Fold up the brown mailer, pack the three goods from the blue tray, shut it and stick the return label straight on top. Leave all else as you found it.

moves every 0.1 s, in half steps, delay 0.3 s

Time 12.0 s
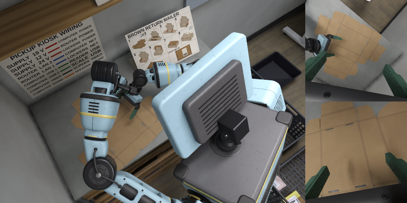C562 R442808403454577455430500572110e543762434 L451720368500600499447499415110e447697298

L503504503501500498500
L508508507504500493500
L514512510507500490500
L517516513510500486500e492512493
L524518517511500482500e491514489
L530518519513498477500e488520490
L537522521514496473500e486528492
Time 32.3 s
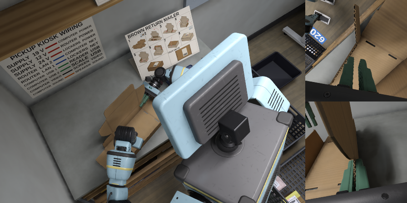C562 R461821416442528424421501561003e558781428 L453808354514598516403510523010e449773270

L441502483510446467500
L444512492508448465500
L447520503507448462500
L448526508505448462500
L449530510505450462500
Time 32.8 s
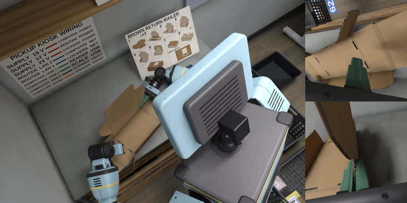C562 R461821416442528424421501561003e558781428 L439807348528590535409536480000e450776259

L451530511505450462500
L451528511505448462500
L453528511504452466500
L469518507502470478500
hold
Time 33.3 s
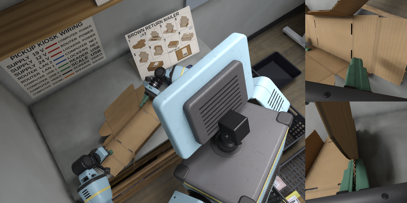C562 R461821416442528424421501561003e558781428 L425814349537575555446565447000e454780260

hold
hold
hold
hold
L497500503
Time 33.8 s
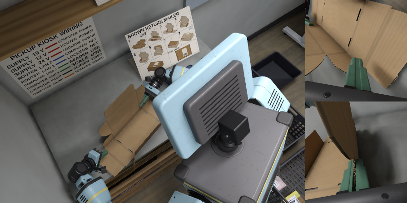C562 R461821416442528424421501561003e558781428 L420817350536569563466572440000e454781261

hold
L497500503
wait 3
L467512526502496499500
L437522550505494497500
L442524564503494497500
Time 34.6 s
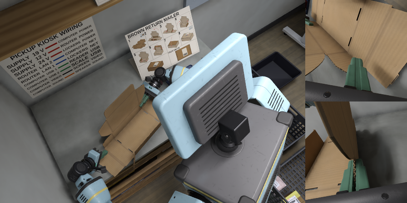C562 R461821416442528424421501561003e558781428 L420817350536569562465572440000e454781262

L463522562502494499500
L494518550
L524514532
L543510509498494501500
L553506484498488501500
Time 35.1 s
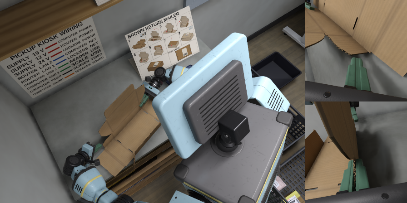C562 R461821417442528424421501561003e558781428 L410822364534567566470575441000e451773282

L558502480498480501500e530552411
L561504484496472501500e535546416
L564502502494464500500
L562502516492458500500
L553502532494454500500
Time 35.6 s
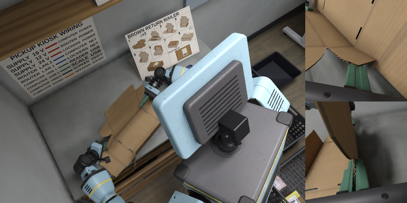C562 R461821417442528424420500560003e558780428 L422823362525569568476573436000e459785264

L543504546494452500500
L530502553494450500500
L518500553494452498500
L504500549496456499500
L495502544498462499500
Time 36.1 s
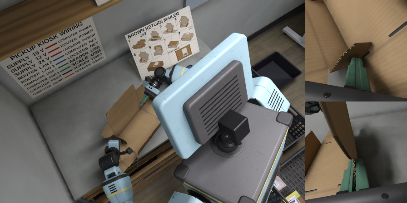C562 R461821417442528423420500560003e558781428 L437823371493573568507568427000e470795263

L493502529500476500500
L496502513
L512486493488510497500
L536462477473528494500
L540450464468542497500
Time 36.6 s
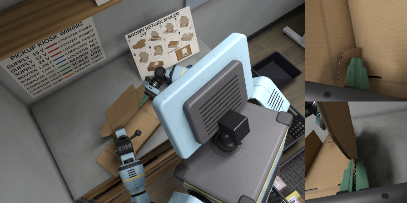C562 R461821417442528424421500561003e558781428 L437823379476574563527567431000e477798274

L533458451468548503500
R500510500 L526466445472550509500
R500506500499502502500 L521470442476552512500
R502504501 L519472441477552514500
R500504500 L520472439477552514500
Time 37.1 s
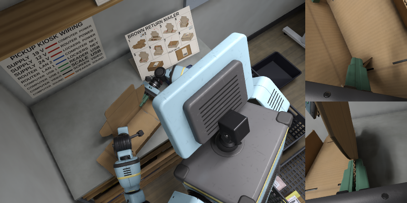C562 R461821417442528424421500561003e559781428 L446813371492587549502549413000e466791273

R500504500500500500500 L528482433480546517500
L540496428487540523500
L552512423494536527500
L554518422500532529500
L546534436501524525500e513502420
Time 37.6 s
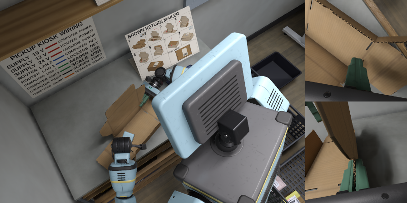C562 R461821417441527424421500561003e559781428 L454807352495594533454528416000e459785263

L529550457499516518500e516502438
L508564479500508508500
L491570495
L469560499
L447538497
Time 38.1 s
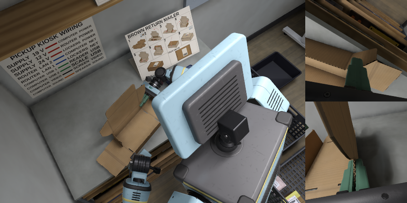C562 R461821417441527424421500561003e559781428 L464817338483592536434516427000e463787245

L432518503
L430508517
L440504534495500496500
L452500550491500489500
L469498562487500481500
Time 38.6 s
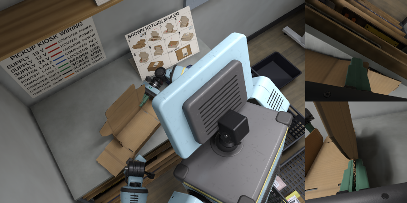C562 R461821417441527424421500561003e559781428 L452826338483592536434516427000e462785243

L489500568481500478500
L512500566478500475500
L530498561480500475500
L542498550485500481500e501490575
L548500535489500486500
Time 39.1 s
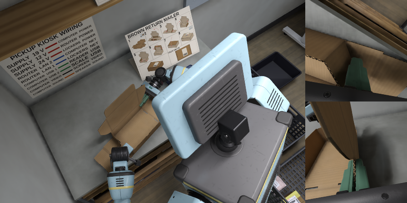C562 R461821417440527424421500562003e559781427 L443827353497597524436517425000e457783267

L548502520
L545500511499500498500
L532500503
hold
L495472503
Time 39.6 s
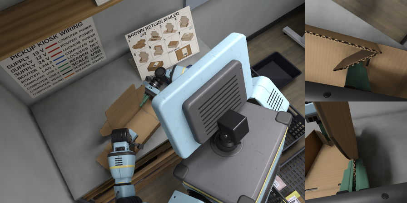C562 R461821417441527424421500561003e559781428 L455826363510599513438517423000e459783280

L481432507
L471414500502500499500
L463424485503500497500
L452446463506500493500
L444462444509502490500
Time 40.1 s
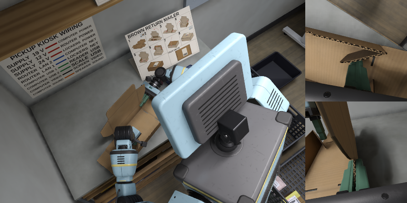C562 R461821417441527424421500561003e559781428 L454814364511598514439518423000e456780281

R500502500 L437474431511500491500
R500498500 L435478429511500491500
R499494502498500501500 L435488429512500489500
R501490502494500505500 L437498431512500489500
R501488502494500507500 L434512435511500491500
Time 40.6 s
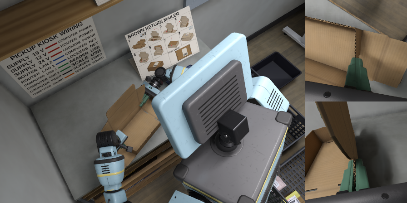C562 R461821417441527424421500561003e559781428 L441804351517596522440527425000e450776267

R501488502494500507500 L430526440511500491500
R501490502494500507500 L433538445511500491500
R503490503494500507500 L438544448510500493500
L454558464508500494500
R502498501498502501500 L475574480
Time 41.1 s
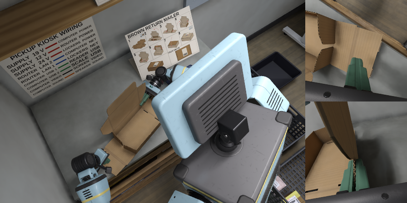C562 R462819418440522423421500561003e559781427 L421808332527591533443542429000e450774252

R500500500 L492562493502500499500
L496528499
hold
hold
L502500501
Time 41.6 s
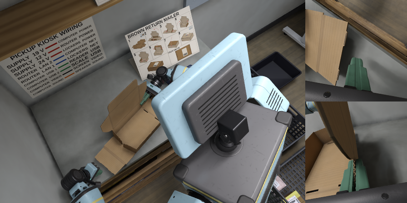C562 R462818418440520423421500562003e560782427 L414822326530588537445547431000e452777251

hold
L502506501
L507524504
L514538510500498500500
L518538518
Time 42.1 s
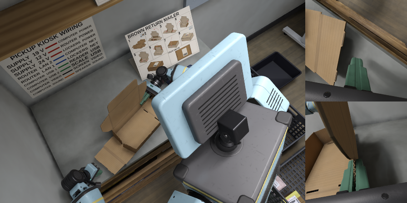C562 R462818418440520423421500562003e560782427 L414822326529588537445547431000e452777251

L520526523
L526514531
R500502500 L529506536e504504514
R499508498502500499500 L529498538501500498500
R497512495507500496500 L525490535
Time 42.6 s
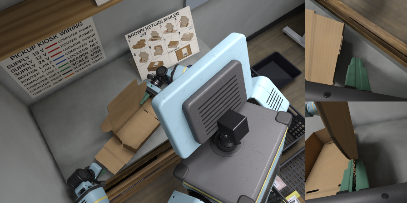C562 R462818418440520423421500562003e560782427 L418829330529588537445547431000e455781254

R494516492508500494500 L526484533502500499500
R495514494507500496500 L523474528
R495512494505500497500 L520468525
R497510497505500497500 L517464522500500500521
L512460516
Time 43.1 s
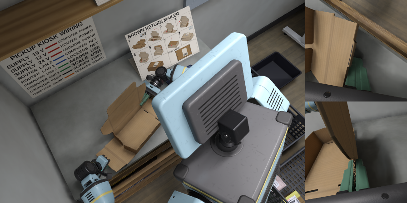C562 R461820417441526424421500561003e559781427 L426827339530588538446548431000e455781257

L509458513501500502540
L506458516506500508529
L506462523511500512536
L509462528515500513500
L513464535518500516527
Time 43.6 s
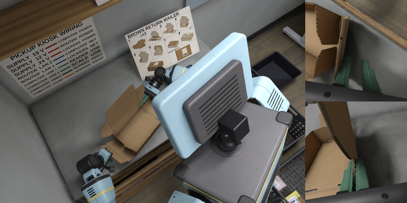C562 R461821417442528424421500561003e559781427 L429816345527588540444548432042e454780258

L516470544520502518500
L522484554522502519509
L529506565525502520500
L532524570525500522483
L530534567519498527500
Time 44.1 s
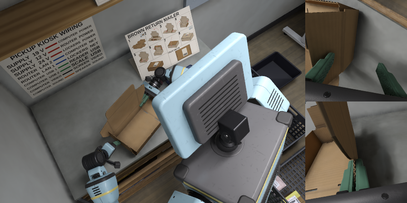C562 R461821417442528424421500561003e559781427 L432808354516584552437549440086e456782258

L524538559509492534477
L513546541494482540500
R501504498 L500550523483474545494
L491548508474468545500
L493550502469464541497
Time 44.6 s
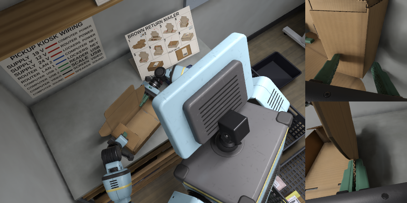C562 R461821417441529424421500561003e559781428 L440815370494577564427540445060e465791264

L489546495465462535500
L487534486466466530487
L486516483478478517500
L493508490493492504490
L491500489500500500490
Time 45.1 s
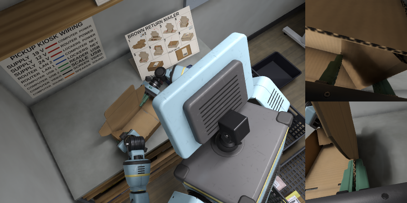C562 R461821418441529425421500562003e559781428 L437826370446578531443492418042e473795277

L489496486501502498490
L487492488501502498490
L490492491501502498490
L493494494500500500490
L495498496498498501490
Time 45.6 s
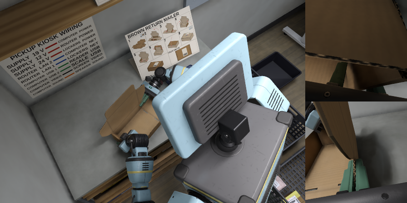C562 R461821417441527424421500561003e559781427 L435825368446578531443493418026e472795275

L497500497496496501491
L498502499496496501493
L498502499498496501494
L496502499496496501494
L494502498495494503495
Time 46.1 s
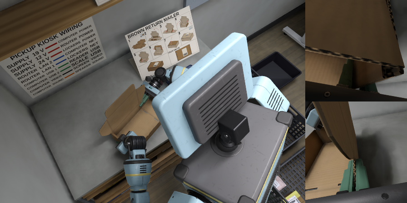C562 R461821417441527424421500562003e559781427 L435824367447578533441494419012e471795273

L494506498494492505495
L495518496493490504500
L493530496
L493538496
L493540496488488507510
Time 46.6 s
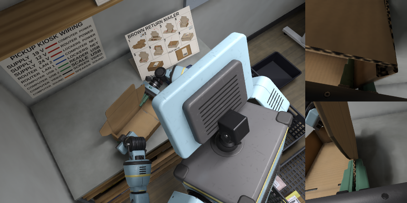C562 R461821417441528424421500562003e559781427 L435825367449578536440497420010e472795272

L493542496488488507503
L492532500492490506500
L494534500
L494540500
hold
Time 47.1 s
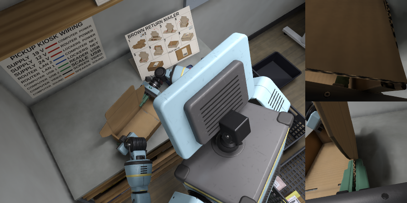C562 R461822417441529425421499562003e559781427 L435828367448579532441494419014e472795274

hold
hold
R501504498498498499528 L493518502501496504503
R505504506 L493502504503500503500
R525496536 L494492507508504502500e491498487
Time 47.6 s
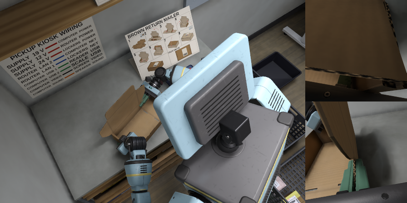C562 R461822417441529425421499562003e559781427 L435828366448580531441494419015e472795274

R551492569 L496488507513506500482
R566496582503500503500
R562494574507498504496
R544496555516492511500 L501500498
R527494535525484520495
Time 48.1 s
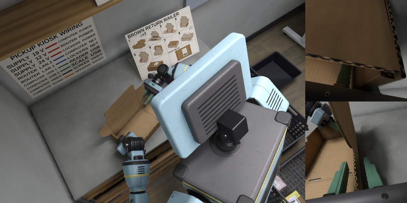C562 R470821429441529425421499561031e564779431 L435826368452579538438500421010e471795272

R513492519536476525500
R507490510543474529496e502478515 L500502500
R505492504545472532500e508480515
R505494506545472532495
R503498505545472532500
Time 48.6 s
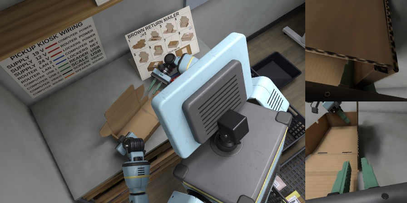C562 R477819438447538424415469543018e565774435 L435826367451579538438500421009e471795271

R503500505545474532497
R503506505545474532500
R503510505545472532500
R503512503545472530500
R503510505545474532491
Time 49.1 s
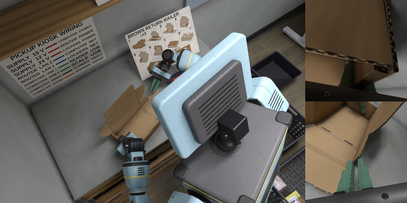C562 R478818439452554431425434501009e568772438 L435826368451579538438500421009e471795271

R503510505545474532500
R503510505542474529500
R501506502526484518500
hold
hold
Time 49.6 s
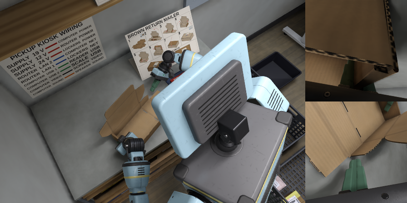C562 R479821440451566443452425454000e574772439 L435826368451579538438500421009e471795271

R500500500500500500500
hold
hold
L501500498
hold
L501500498
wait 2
